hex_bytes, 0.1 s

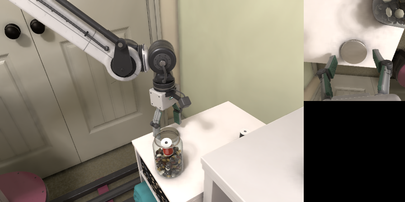R 5 471 566, 0 100 0, -74 0 -67, 84. Camera 509, -5 54 84, 99 10 0

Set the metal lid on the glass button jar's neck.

7FB808844800800800554
